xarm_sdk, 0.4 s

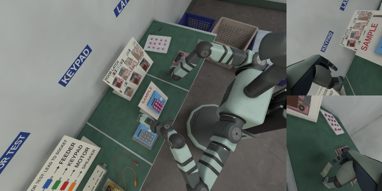R 521 -128 30, 0 0 -100, 36 -93 0, 34, tips 13 7 104, 13 71 106, 5 36 62, -9 34 55. L 492 353 283, 49 15 -86, -86 20 -46, 11, tips 13 -23 104, 12 -56 105, 5 -36 62, -8 -34 55. Base. Camera 269 425 1093, 33 -24 -91, -86 -48 -19
right.set_servo_cartesian([520.6, -128.1, 30.2, -179.9, -0.3, 20.9])
right.set_gripper_position(360)
right.move_thumb(12.6, 7.2, 104.4)
right.move_index(12.8, 71.4, 105.6)
right.move_middle(5.5, 36.4, 62.0)
right.move_ring(-8.6, 34.0, 55.3)
left.set_servo_cartesian([492.3, 352.6, 283.3, -151.6, 13.4, -96.1])
left.set_gripper_position(112)
left.move_thumb(12.8, -22.9, 104.2)
left.move_index(12.5, -56.1, 105.1)
left.move_middle(5.2, -36.3, 61.8)
left.move_ring(-8.1, -33.6, 55.1)
base.move(0.0, 0.0, 0.0)

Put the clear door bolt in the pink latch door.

right.set_servo_cartesian([523.0, -131.8, 21.0, -179.9, -0.7, 20.4])
right.set_gripper_position(358)
right.move_thumb(13.3, 6.9, 104.4)
right.move_index(12.8, 71.4, 104.7)
right.move_middle(5.5, 36.5, 62.1)
right.move_ring(-8.6, 34.1, 54.8)
left.set_servo_cartesian([492.2, 352.6, 283.4, -151.7, 13.4, -96.2])
left.set_gripper_position(111)
left.move_thumb(12.9, -22.7, 104.2)
left.move_index(12.3, -55.9, 105.0)
left.move_middle(5.1, -36.2, 61.7)
left.move_ring(-8.1, -33.6, 55.2)
base.move(0.1, -0.2, 0.0)
